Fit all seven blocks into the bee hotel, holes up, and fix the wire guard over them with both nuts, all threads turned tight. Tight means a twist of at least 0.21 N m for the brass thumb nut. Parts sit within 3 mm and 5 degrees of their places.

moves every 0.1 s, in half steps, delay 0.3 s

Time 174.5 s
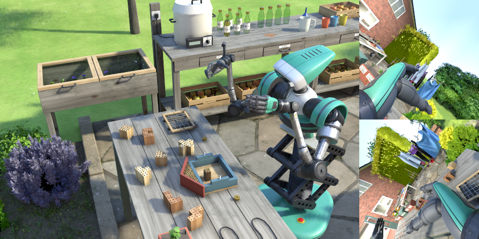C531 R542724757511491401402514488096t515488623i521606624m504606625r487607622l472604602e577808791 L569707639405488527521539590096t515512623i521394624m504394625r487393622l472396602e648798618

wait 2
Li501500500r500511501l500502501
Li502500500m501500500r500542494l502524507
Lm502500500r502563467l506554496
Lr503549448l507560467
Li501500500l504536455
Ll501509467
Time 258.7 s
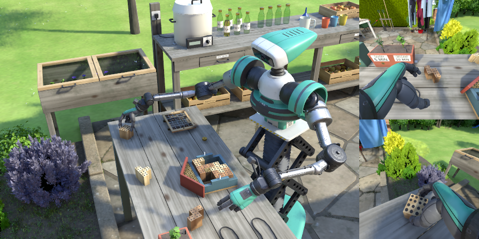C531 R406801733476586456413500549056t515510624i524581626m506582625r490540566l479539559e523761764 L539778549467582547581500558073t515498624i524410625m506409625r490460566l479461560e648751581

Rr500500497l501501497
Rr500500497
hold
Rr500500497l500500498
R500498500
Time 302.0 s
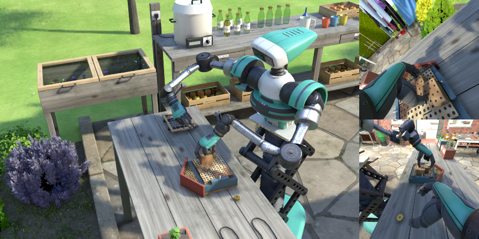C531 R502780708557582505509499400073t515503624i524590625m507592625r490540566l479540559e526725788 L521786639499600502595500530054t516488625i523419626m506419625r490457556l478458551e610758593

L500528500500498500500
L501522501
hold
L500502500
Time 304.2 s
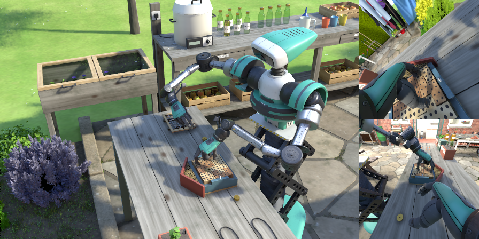C531 R502780708557582505509499400073t515503624i524590625m507592625r490540566l479540559e526725788 L521793639499600502595500531073t515497624i524409626m506409625r490460562l479460556e611760594

L500482500
hold
Ll501500501
hold
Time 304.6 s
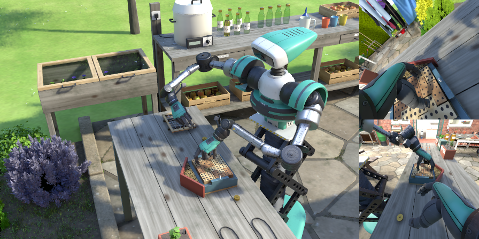C531 R502780708557582505509499400073t515503624i524590625m507592625r490540566l479540559e526725788 L521791639499600502595500531073t515498624i524409626m506409625r490460565l478461558e611759594

hold
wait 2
Re501510499
L500498500
Re503516500
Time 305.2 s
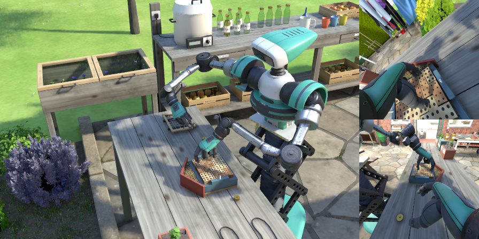C531 R502780708557582505509499400073t515503624i524590625m507592625r490540566l479540559e526725788 L520790639499600502595500531073t515498624i524409626m506409625r490460566l479461559e610759594

hold
Re501516499
R500498500
Re504518501
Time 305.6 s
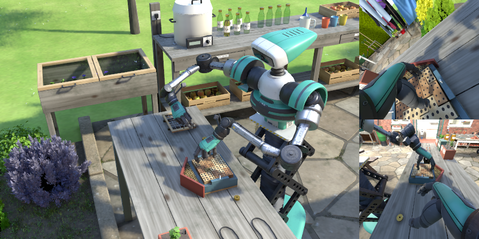C531 R502780708557582505509500400073t515503624i524590625m507592625r490540566l479540559e526728788 L520790639499600502595500531073t515498624i524409626m506409625r490460566l479461559e610759594

Re504522501
Re504528498
Re506526500
Re507532498
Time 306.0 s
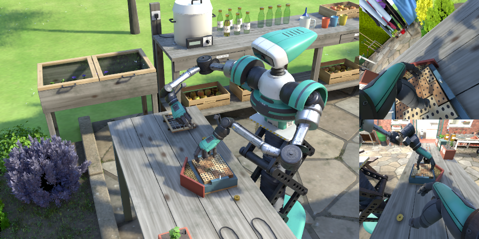C531 R502780708557582505509500400073t515503624i524590625m507592625r490540566l479540559e527731788 L520790639499600502595500531073t515498624i524409626m506409625r490460566l479461559e610759594

Re508540497
R500500500499500499500e511550494
Re513560488
Re516568482
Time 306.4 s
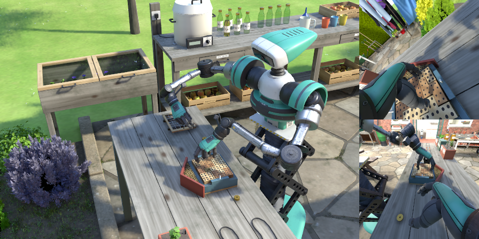C531 R502780708557582505510500400073t515503624i524590625m507592625r490540566l479540559e528738788 L520790639499600502595500531073t515498624i524409626m506409625r490460566l479461559e610759594

R501498501e517572475
R501500501e516576466
Re512560468
hold
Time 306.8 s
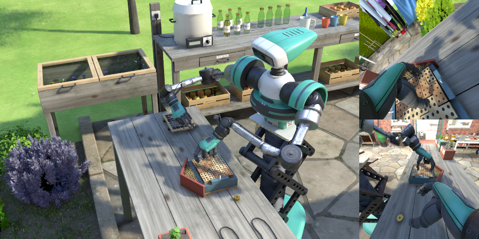C531 R502780708557582505509499400073t515503624i524590625m507592625r490540566l479540559e531751784 L520790639499600502595500531073t515498624i524409626m506409625r490460566l479461559e610759594

R500498500501500501500
hold
hold
R498502506500504500500t500499500i500501500 L503494487501500501500
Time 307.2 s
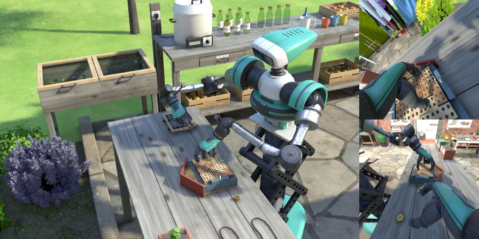C531 R502780708557582505509499400073t515503624i524590625m507592625r490540566l479540559e533759781 L520790639499600502595500531073t515498624i524409626m506409625r490460566l479461559e610759594

R494504513500510503500t500493500i500507500m500506500 L508488467506498502500
R489510528501520508500t500488500i500509501m500512500 L516484431513494503500e550486464
R484514539499528513500t500489499i500510500m499511500 L521482401517490505500e574482456
R483516546501534514500i500506499 L525480384519488509500e587480456
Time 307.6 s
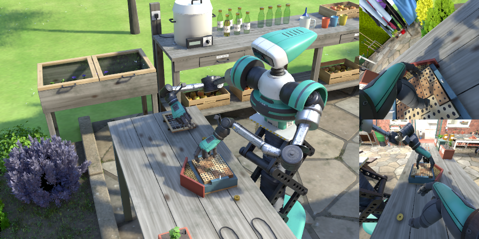C531 R502780709556583503506500400078t515500624i524593625m507593625r490540566l479540559e534759782 L521789637498600504595500531073t515498624i524409626m506409625r490460566l479461559e613759592

R482516548502536515500m500502500 L525480381519488509500e588478463
R480520549504536517500e562524520 L525484381519488509500
R479518551505534515500e560526513 L524484379520488510500
R479520551507534514500 L525490381520488510500
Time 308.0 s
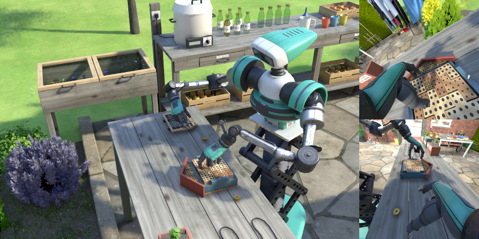C531 R498783717547588491483499401096t515489623i524603625m506604625r490540566l479540559e545760790 L526785615493598517592500538073t515498624i524409626m506409625r490460566l479461559e629755584

R479518548508536515500 L526490379519488509500
R480518547508536515500 L526492379518488510500
R480518547509534514500 L525492381519488512500
R480520547509534514500 L525494381519488512500
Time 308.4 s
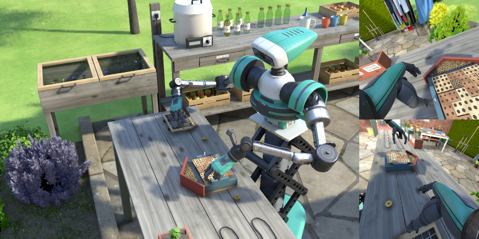C531 R493788727534593484459500409096t515489623i524603625m506604625r490540566l479540559e557765792 L530783591485594530589500546073t515498624i524409626m506409625r490460566l479461559e644750580

R482520545511534512500 L525494381518488510500
R480518544511536512500 L525494384516488512500
R479518545512536511500 L526494392515488510500
R479518545512536511500 L520496419512490508500
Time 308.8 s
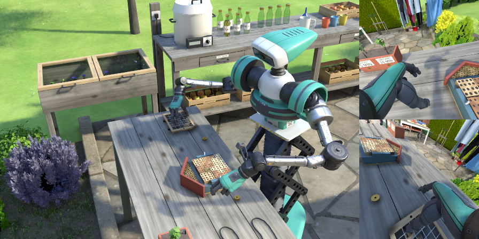C531 R488792737520596483437500422096t515489623i524603625m507604625r490540566l479540559e567768793 L535781567475588541585500553073t515498624i524409626m506409625r490460566l479461559e650748580

R480518544515534510500 L511496451506494505500
R479518545515534510500 L503498479503498503500
R479520545513536509500
R480520544515534508500
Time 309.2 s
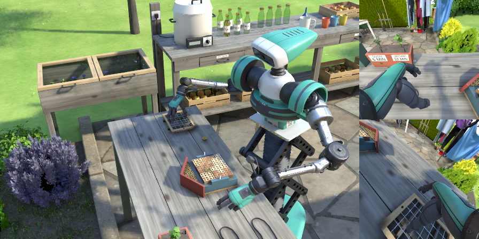C531 R483795747509599488420500441096t515489623i524603625m507604625r490540566l479540559e574769793 L539779550467582546582501558073t515498624i524409626m506409625r490460566l479461559e650748580

R481518539514532505500
R485512529510524504500
R490506518507514504500
R496502507504506501500
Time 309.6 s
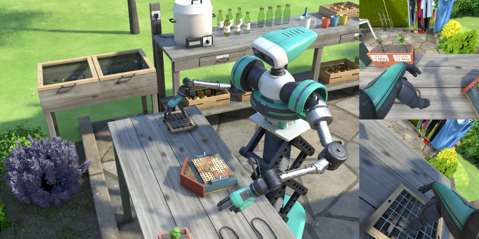C531 R478799756502600497408500462096t515489623i524603625m507604625r490540566l479540559e578770792 L539779549466582547582501558073t515498624i524409626m506409625r490460566l479461559e649748580

hold
hold
R500508497
R500516494
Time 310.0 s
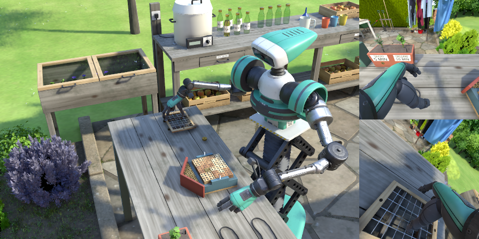C531 R477800758500600500405500468096t515489623i524603625m507604625r490540566l479540559e578771792 L539779549466582547582501558073t515498624i524409626m506409625r490460566l479461559e649748580

R498524493
R498526493500498503500
R498526496
R501522499500500500500
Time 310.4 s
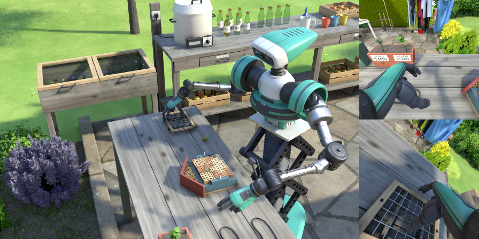C531 R477803758501600500405500468096t515489623i524603625m507604625r490540566l479540559e578771791 L539779549466582547582501558073t515498624i524409626m506409625r490460566l479461559e649748580

R501516501
R500510500
R500506500
hold
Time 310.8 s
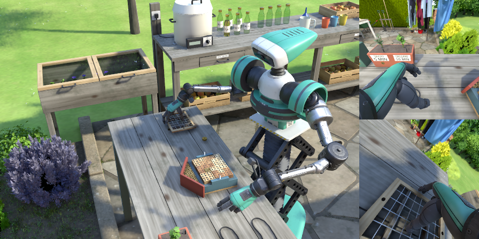C531 R477808757500600500405500468096t515489623i524603625m507604625r490540566l479540559e579772790 L539779549466582547582501558073t515498624i524409626m506409625r490460566l479461559e649748580

hold
hold
Rt500508501i500496500m500495500
Ri500496500
Ri500498500m500495500
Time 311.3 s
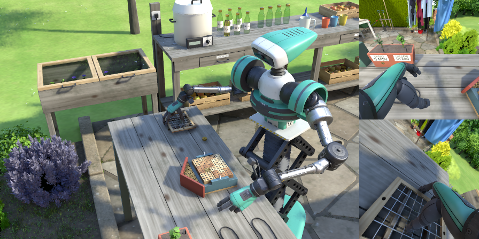C531 R477809757500600500405500468096t515489623i524603625m507604625r490540566l479540559e579772790 L539779549466582547582501558073t515498624i524409626m506409625r490460566l479461559e649748580

Rt500500501i500505498m500495500
Rm500495500
Rm500495500
Rt500503501i500504499m500499500
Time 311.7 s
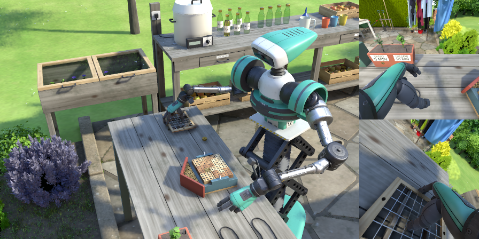C531 R477809757500600500405500468090t515493624i524599626m506597625r490540566l479540559e579773790 L539779549466582547582501558073t515498624i524409626m506409625r490460566l479461559e649748580

Rt500507502i500501500m500498500r500500499l500500499
Rt500512502i500499500m500496500r500500497l501500497
hold
Rt500509501m500494500r500500497l501500497
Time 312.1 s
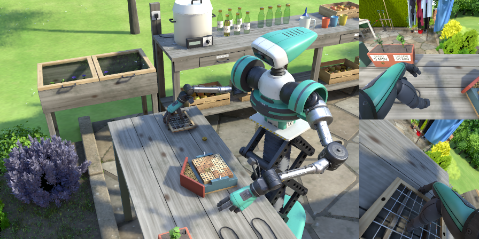C531 R477809757500600500405500468091t515493625i523601626m506596625r490540566l478540559e579772790 L539779549466582547582501558073t515498624i524409626m506409625r490460566l479461559e649748580

Ri500498501m500492500r500500497
Rm500491500l500500498
Ri500497501r500500497l500500498
hold
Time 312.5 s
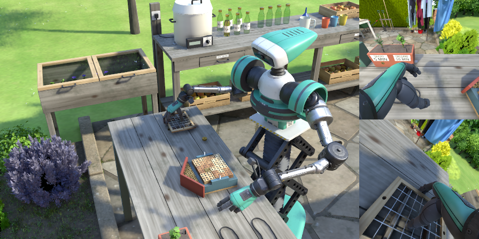C531 R477809757500600500405500468088t515496625i523600626m506597625r490540562l479540555e579772790 L539779549466582547582501558073t515498624i524409626m506409625r490460566l479461559e649748580

R500494500t499509501m500492500r500501497l500501498
R500486500
R501474493
R506464478t500510502i500499500r500501499l500501499
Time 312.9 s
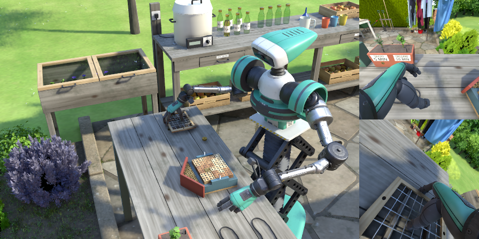C531 R477808757500600500405500468088t515495625i523599627m506596625r490540559l479540553e579772790 L539779549466582547582501558073t515498624i524409626m506409625r490460566l479461559e649748580

R510460455
R516466431
R516476413m500494500r499501499
R511478406
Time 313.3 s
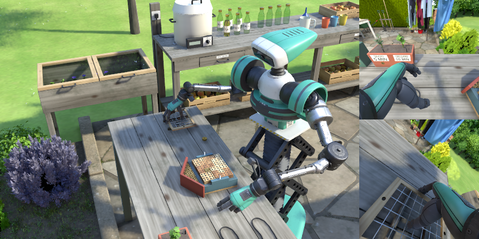C531 R478802753500600500405500468088t514494624i523598627m506596625r490542557l478541552e578772790 L539779549466582547582501558073t515498624i524409626m506409625r490460566l479461559e649748580

R508480403
R506480399e438502488
R505480395e428502482
R507480392
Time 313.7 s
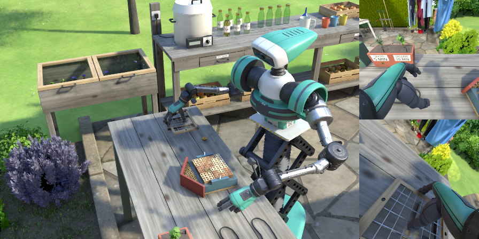C531 R480798734500600500405500468088t514494624i523598627m506596625r490542556l478542551e570774788 L539779549466582547582501558073t515498624i524409626m506409625r490460566l479461559e649748580

R514478390
R524476388
R533476387
R541476393
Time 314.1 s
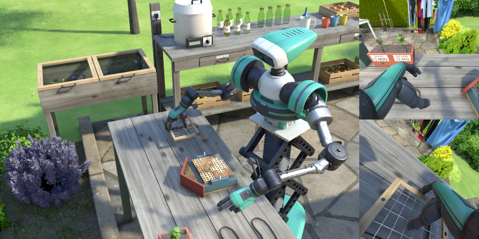C531 R482794711500600500405500468088t514494624i523598627m506596625r490542556l478542551e555775782 L539779549466582547582501558073t515498624i524409626m506409625r490460566l479461559e649748580

R550476398
R556476403
R558478410
R557482417
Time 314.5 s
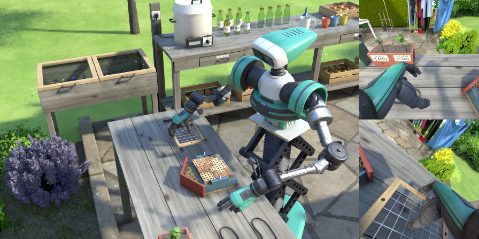C531 R491789689500600500405500468088t514494624i523598627m506596625r490542556l478542551e543778768 L539779549466582547582501558073t515498624i524409626m506409625r490460566l479461559e649748580

R554486420
R550488419500498497500
R546490415
R540494412
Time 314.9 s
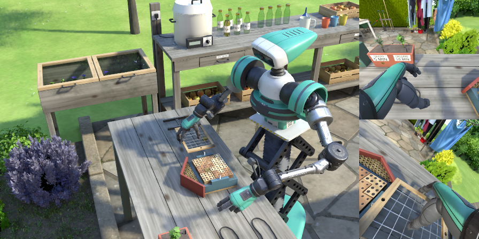C531 R502786672500600500405500468088t514494624i523598627m506596625r490542556l478542551e539781751 L539779549466582547582501558073t515498624i524409626m506409625r490460566l479461559e649748580

R537496410
R535496409
R534498407e502486416
R534500404e485470426
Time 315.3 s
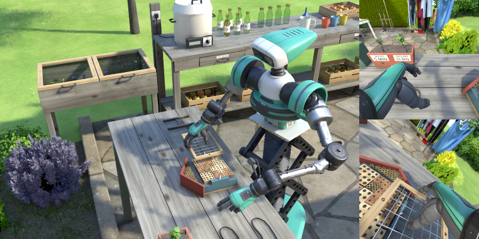C531 R511785653501600500405501468088t514494624i523598627m506596625r490542556l478542551e538782733 L539779549466582547582501558073t515498624i524409626m506409625r490460566l479461559e649748580

R531504410e472458438
R526510425e471458451
R518514446e481470467
R508514473e492488485
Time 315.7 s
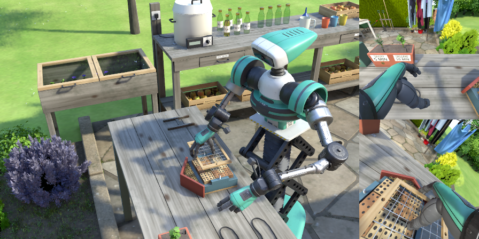C531 R518785634501600500405501468088t514494624i523598627m506596625r490542556l478542551e535776716 L539779549466582547582501558073t515498624i524409626m506409625r490460566l479461559e649748580

R502510491e500498497
hold
hold
hold
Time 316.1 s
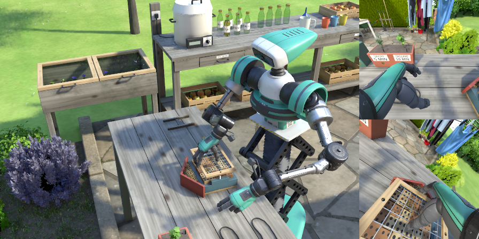C531 R520788626501600500405501468088t514494624i523598627m506596625r490542556l478542551e533773712 L539779549466582547582500558073t515498624i524409626m506409625r490460566l479461559e649748580

hold
R499504499494502500500
R496508499490502499500
R496510499i500501500r500501499l500500499
R497508500496500499500
